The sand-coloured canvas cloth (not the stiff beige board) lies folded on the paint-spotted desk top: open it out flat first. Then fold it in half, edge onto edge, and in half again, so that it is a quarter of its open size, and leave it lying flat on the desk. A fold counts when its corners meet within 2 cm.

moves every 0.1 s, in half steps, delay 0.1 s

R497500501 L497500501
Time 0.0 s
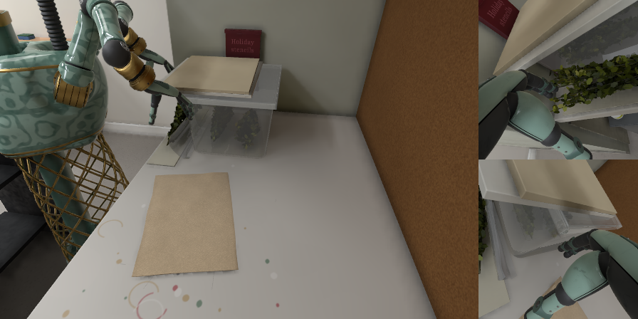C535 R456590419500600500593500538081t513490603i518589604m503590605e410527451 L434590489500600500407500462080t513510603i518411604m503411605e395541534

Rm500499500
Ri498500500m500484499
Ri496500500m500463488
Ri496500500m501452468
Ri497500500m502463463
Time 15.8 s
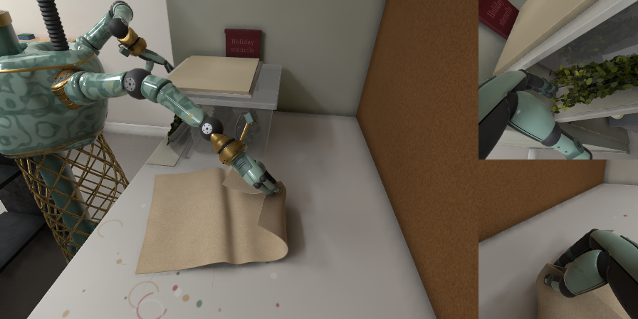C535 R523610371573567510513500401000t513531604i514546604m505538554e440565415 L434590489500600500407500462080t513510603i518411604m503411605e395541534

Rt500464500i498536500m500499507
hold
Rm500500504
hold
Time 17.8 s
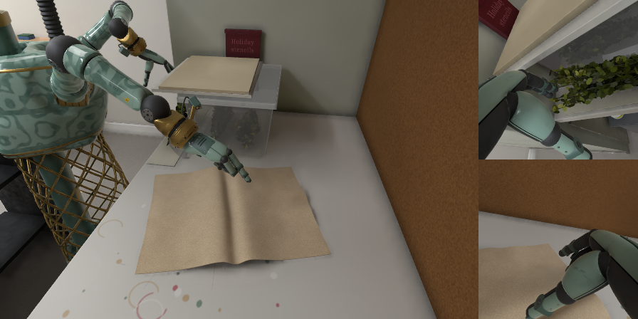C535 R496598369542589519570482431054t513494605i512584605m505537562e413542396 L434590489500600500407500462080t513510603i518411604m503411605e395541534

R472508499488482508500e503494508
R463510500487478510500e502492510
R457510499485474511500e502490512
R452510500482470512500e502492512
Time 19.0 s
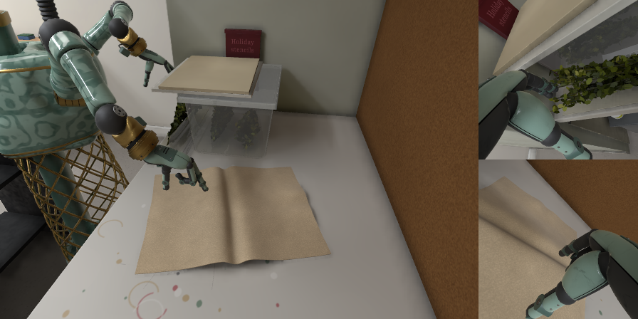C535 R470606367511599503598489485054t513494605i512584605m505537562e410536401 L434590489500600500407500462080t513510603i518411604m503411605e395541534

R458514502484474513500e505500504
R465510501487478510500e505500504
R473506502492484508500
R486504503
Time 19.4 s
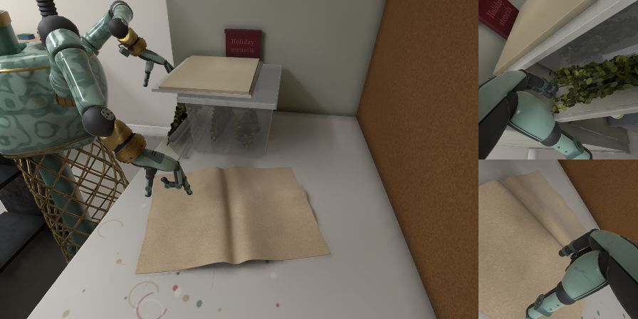C535 R461609367503600492600498507054t513494605i512584605m505537562e410535402 L434590489500600500407500462080t513510603i518411604m503411605e395541534

hold
R497500501
hold
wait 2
R500498500
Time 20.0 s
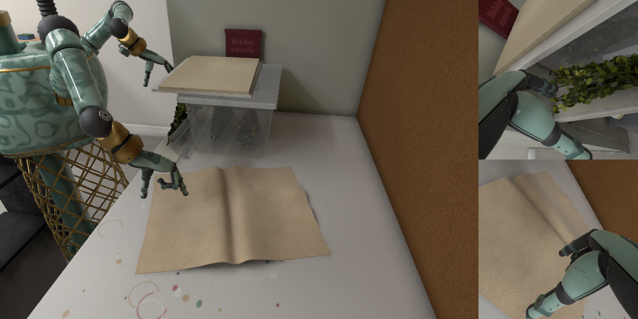C535 R460610367502600492600499508054t513494605i512584605m505537562e410535402 L434590489500600500407500462080t513510603i518411604m503411605e395541534

R501500498
hold
hold
hold
R503514503497498501500e516512498
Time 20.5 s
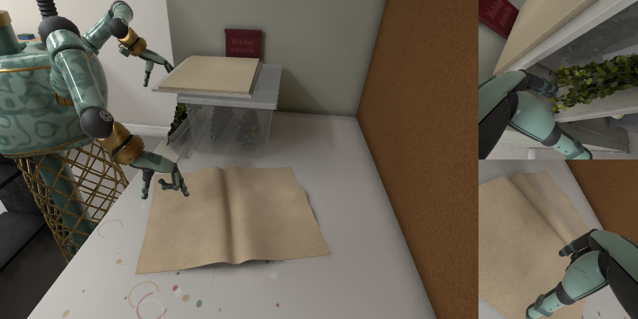C535 R460610366502600492600499508054t513494605i512584605m505537562e410535402 L434590489500600500407500462080t513510603i518411604m503411605e395541534

R507530503e526522494
R513540501500498500500e530528491
R513540501500498500500e529530488
R510534502e524528490
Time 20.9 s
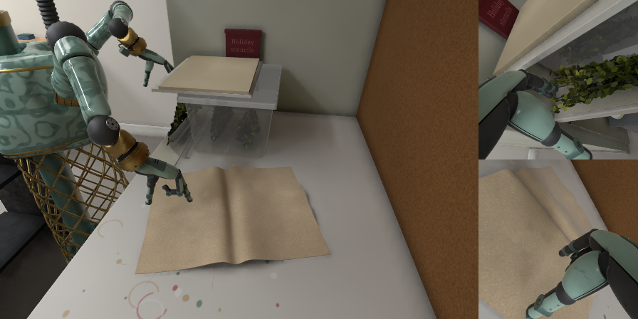C535 R462615367501600491600500509054t513494605i512584605m505537562e414539401 L434590489500600500407500462080t513510603i518411604m503411605e395541534

R506526502498498499500e518522492
R501514503
hold
hold
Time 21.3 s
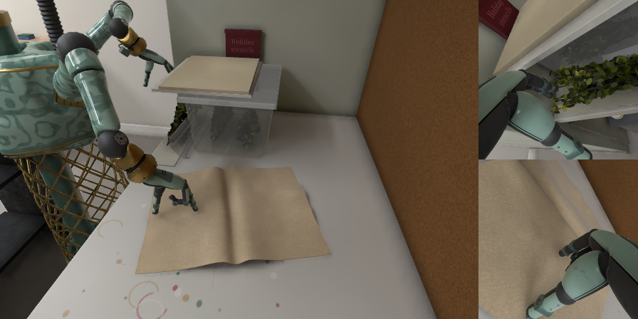C535 R465621367501600490599500511054t513494605i512584605m505537562e417542400 L434590489500600500407500462080t513510603i518411604m503411605e395541534

hold
R497502501
R497506501
R497510501e513514499
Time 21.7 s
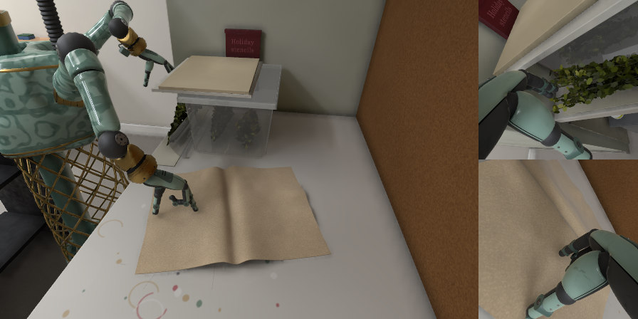C535 R465622367501600490599500511054t513494605i512584605m505537562e417542399 L434590489500600500407500462080t513510603i518411604m503411605e395541534

R497510501e516514502
R497510501e514514502
R497510503e512512498
R497500501i501501500e503506499
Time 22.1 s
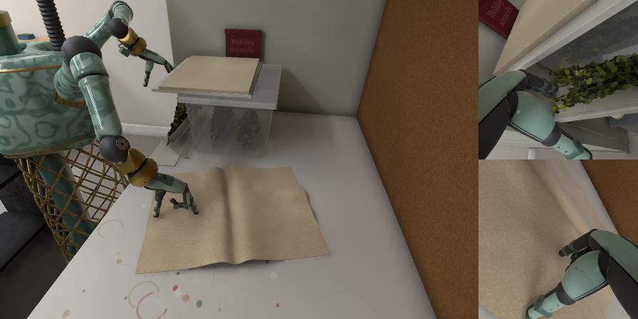C535 R465624367501599490599500511054t512494604i512584605m505537562e419544400 L434590489500600500407500462080t513510603i518411604m503411605e395541534

hold
hold
Rt501501500
R497500503
hold
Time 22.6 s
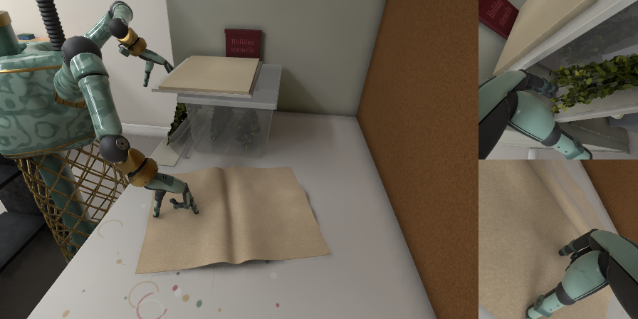C535 R465624366501600490599500511055t513493604i513585605m505537562e419544400 L434590489500600500407500462080t513510603i518411604m503411605e395541534

Rt500502500
R497502503t500506500i500496500
hold
R497504501501500503500t500506500i500495500e516510504
Rt500506500i500494500e520510508
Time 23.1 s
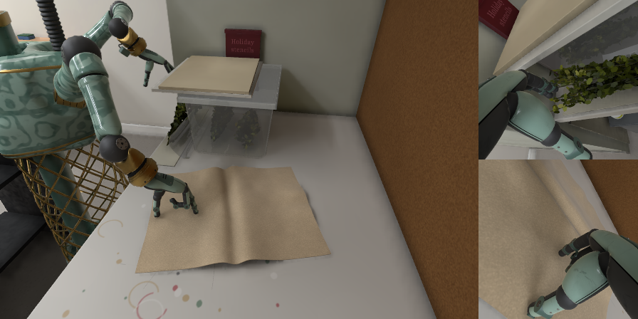C535 R465624367501600490599500511049t512498604i513582605m505537562e420544400 L434590489500600500407500462080t513510603i518411604m503411605e395541534

Rt500507500i500494500
R496504500501500498500t500507500i500493500
Rt500507501i500493501
R496504500499500497500t501507501i501492501
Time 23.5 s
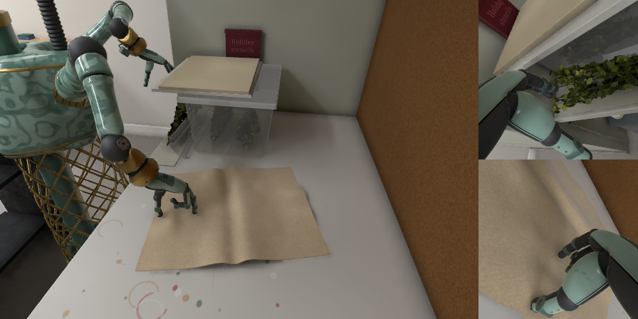C535 R465624367501600491599500511043t512502604i512579605m505537562e421545401 L434590489500600500407500462080t513510603i518411604m503411605e395541534

Ri500493500
Rt501505500i500495500
R500506500502500501500t501504500i500495500
Ri500495500
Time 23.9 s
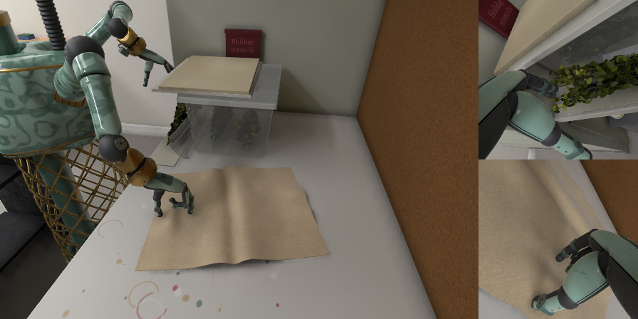C535 R464623367501600490599500511037t512504604i512571605m505537562e421545401 L434590489500600500407500462080t513510603i518411604m503411605e395541534

R498504499499500502500t501504500i500495500
Rt501505500i501495500
R496506500500500500500i501495500
R494506500501500498500t500505500i500495500
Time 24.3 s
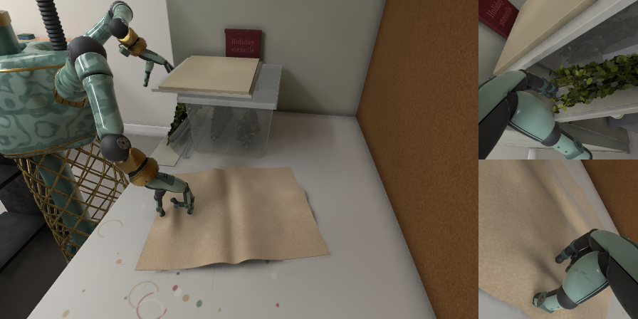C535 R465623367501600490599500511032t513508604i512568605m505537562e421545401 L434590489500600500407500462080t513510603i518411604m503411605e395541534

Rt500505500i500495500
Rt500505500i500495500
Rt500505500i500495500
hold
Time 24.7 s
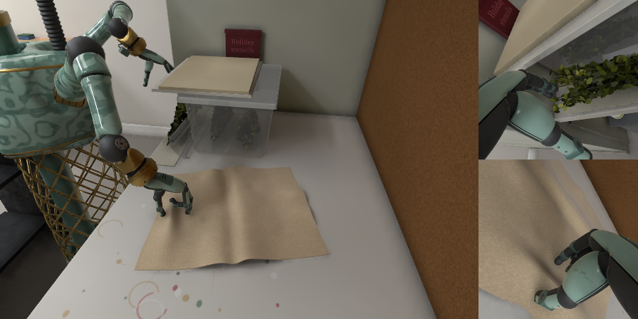C535 R465623367501600491599500511028t512510604i512565605m505537562e421545401 L434590489500600500407500462080t513510603i518411604m503411605e395541534

Rt501505500i501495500
Rt501505500i501495500
Ri501494500
Rt500505500
Ri500494500
Rt500505500i500494500
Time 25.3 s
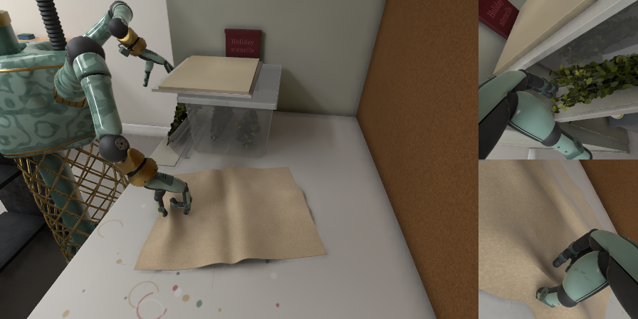C535 R465623367502600491599499511021t512514604i513560606m505537562e421545401 L434590489500600500407500462080t513510603i518411604m503411605e395541533

Rt501505500i500493500
Rt501505500i501492499
Rt501505500i501492499
Rt501505500i501492499
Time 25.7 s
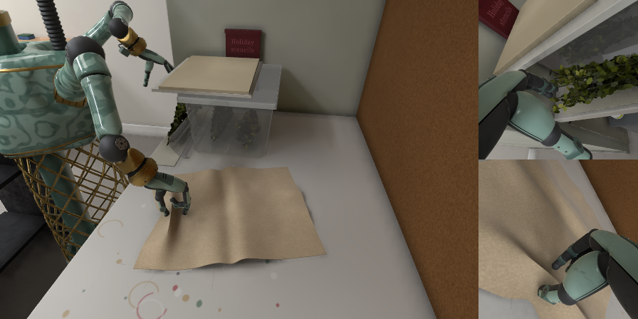C535 R465623367502600491599499511015t512518604i513554606m505537562e421545400 L434590489500600500407500462080t513510603i518411604m503411605e395541533

hold
Rt501505500i501495500
Rt501506500i501495500
Ri501495500
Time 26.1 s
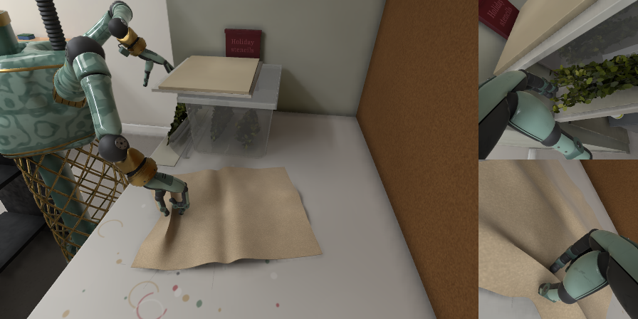C535 R465623367501600491599500511010t512520605i513549606m505537562e421545401 L434590489500600500407500462080t513510603i518411604m503411605e395541533

Rt501506500i501494500
Rt500507499i500494499
Ri501493498
Rt501504499i501495498
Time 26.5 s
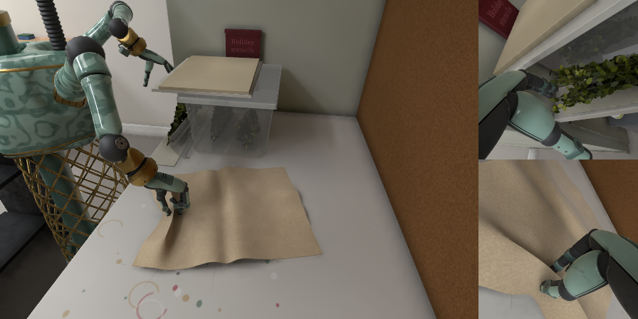C535 R465623367501600491599500511006t512523605i513547606m505537562e421545401 L434590489500600500407500462080t513510603i518411604m503411605e395541533

Rt501510498i502489497m500500499
Rt502516496i503483494m500500497
Rt502519494i504480492
Rt502516495i503485493m500500497
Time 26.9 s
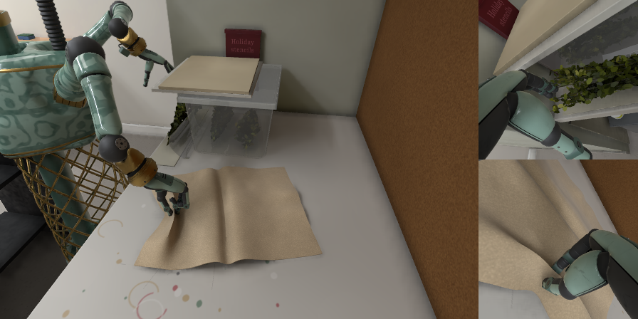C535 R464623366501600491599500511000t512528604i514540605m505537560e421545401 L434590489500600500407500462080t513510603i518411604m503411605e395541533

Rm500500497
hold
Rm500500497
hold
Rt502516495m500500498
Rm500500498
R491502501i503484493m500500498
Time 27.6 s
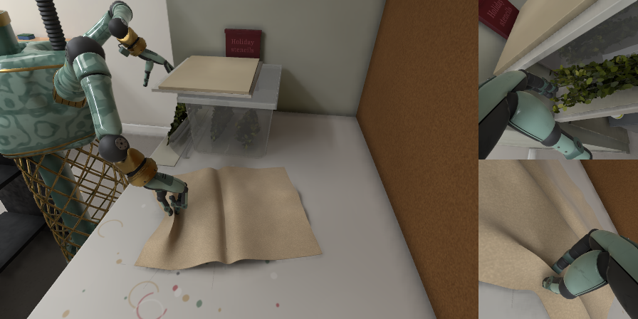C535 R464623367501600491599500511000t512529604i514541605m505537555e421545401 L434590489500600500407500462080t513510603i518411604m503411605e395541533

R468492498t502516494m500500498e495490507
R443478496t502517494i503483492m500501498e498482516
R424464494t502518494i503483492e501480524
R415458495e502482522
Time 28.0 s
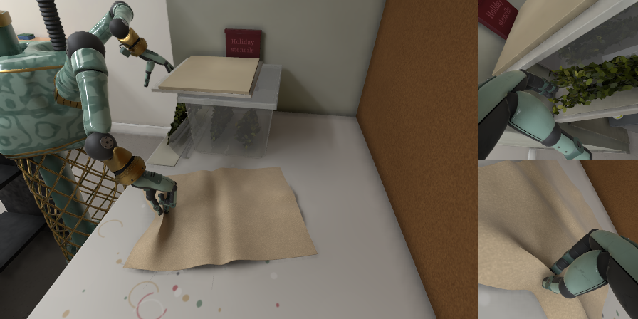C535 R455619365501600491599500511000t512528604i515540605m505538553e420541404 L434590488500600500407500462080t513510603i518411604m503411605e395541534

R414458494e504490517
R416458493502500501500e499492508
R421456493t502519493e492490503
R441450495502500501500e500494506
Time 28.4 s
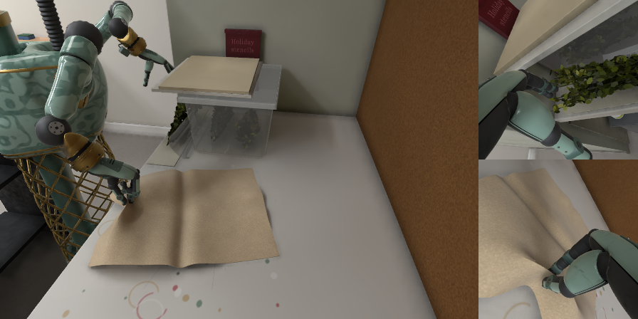C535 R437610364502600491599499511000t512529605i515540605m505538553e418537407 L434590489500600500407500462080t513510603i518411604m503411605e395541534

R489440500503500497500e508494516
R535434504504500495500i503482491e510492524
R560440508503500493500e508494523
R570452510504500491500e509500515
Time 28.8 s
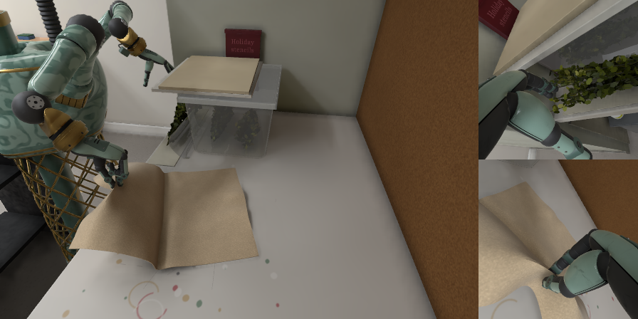C535 R442597364506600493599495511000t512529605i515540605m505538553e420535412 L434590489500600500407500462080t513510603i518411604m503411605e395541534

R577476508505500487500e514508504
R583498509506500485500e518518494
R585512509506500485500e519524491
R580522510506500485500e519528486
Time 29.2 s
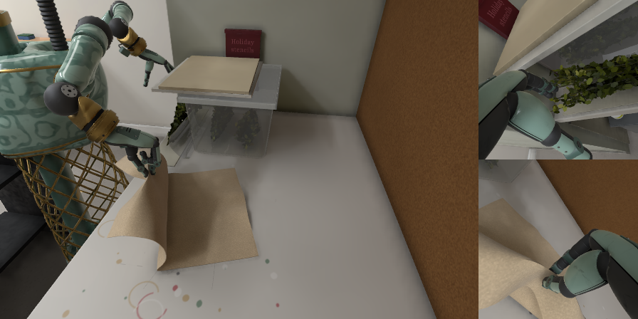C535 R458594366513599497599487510000t512529605i515540605m505538553e422537412 L434590489500600500407500462080t513510603i518411604m503411605e395541534

R572542509504500486500e516530476
R562558507503500488500
R556564506505500489500
R550562506504500491500
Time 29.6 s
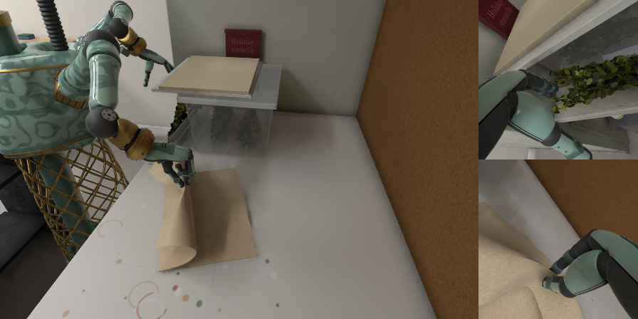C535 R474604368521598501597479510000t512529605i515540605m505538553e426543409 L434590489500600500407500462080t513510603i518411604m503411605e395541534

R537552505501500492500
R524536504
R510516502
R499504502501500498500
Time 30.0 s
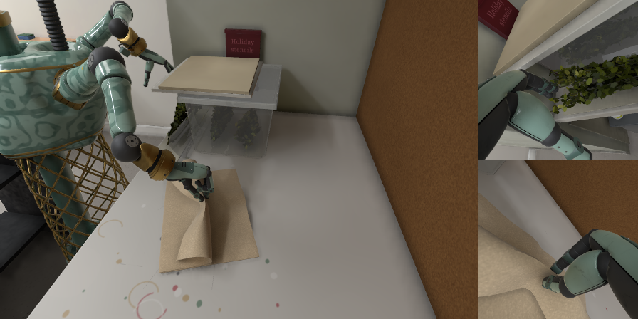C535 R482614368525597502596474510000t512529605i515540605m505538553e428551404 L434590489500600500407500462080t513510603i518411604m503411605e395541534

hold
hold
hold
hold
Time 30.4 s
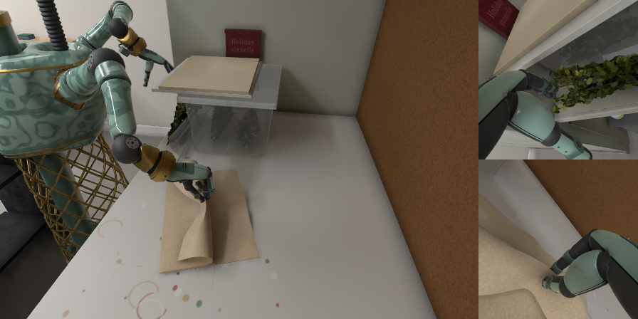C535 R482614368526596503596474510000t512529605i515540605m505538553e428551404 L434590489500600500407500462080t513510603i518411604m503411605e395541534

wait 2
Rt502517494i503484492
Rt501505499i500498499m500499503
Rt500482502i498525503m500500505
Rt500468500i498540501m500499508
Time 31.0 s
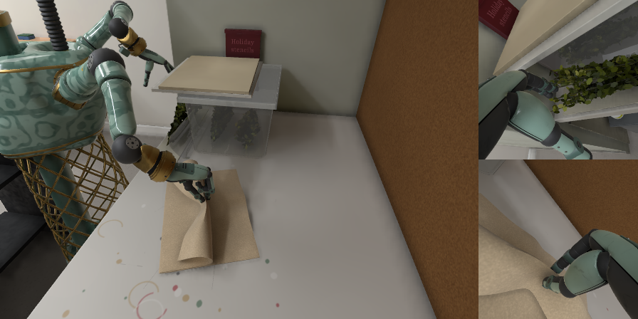C535 R482614368526596503596474510000t512529605i514542605m505537554e428551404 L434590489500600500407500462080t513510603i518411604m503411605e395541534

Rt501467499i499540499m500499507
Rt500479498i500524497m500499504
Ri500509498m500500502
hold
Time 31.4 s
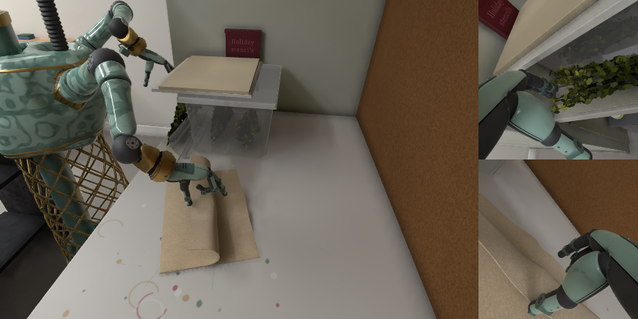C535 R482614368526596503596474510050t513497605i513582605m505536561e428551404 L434590489500600500407500462080t513510603i518411604m503411605e395541534

hold
hold
R498492504
R498468510499500502500
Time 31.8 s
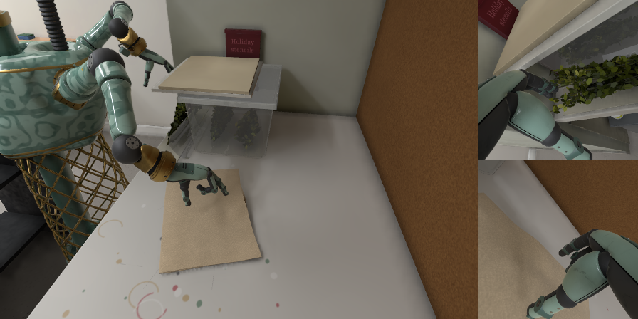C535 R483613368526596503596474510052t512495604i512584605m505537562e428550404 L434590489500600500407500462080t513510603i518411604m503411605e395541534

R495442517
R494422524499500502500
R495416533500500504500e501466544
R494442550498500510500
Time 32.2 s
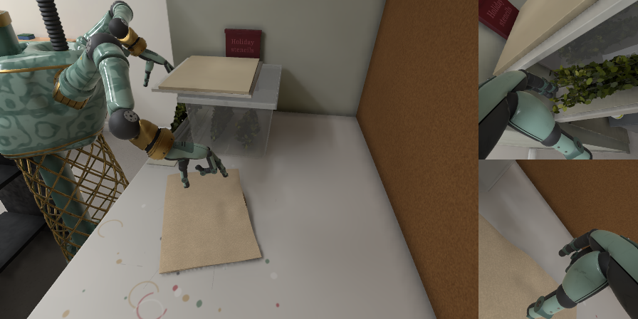C535 R482600372524597503596475510052t512495604i512584605m505537562e427544409 L434590489500600500407500462080t513510603i518411604m503411605e395541534

R494480567498500514500
R494518578499500517500
R492542581499500519500
R493552579499498519500e521512563
